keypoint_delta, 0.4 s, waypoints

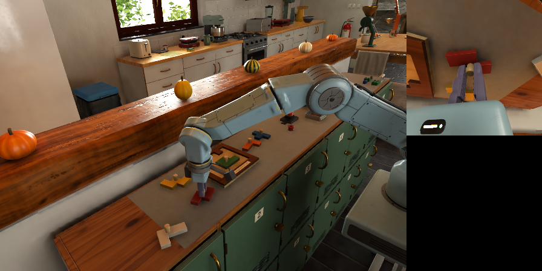R -37 512 600, 0 100 -1, -24 -1 -97, 14. Camera 541, -3 47 88, 100 6 0

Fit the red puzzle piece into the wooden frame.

R504454516500500495500500505
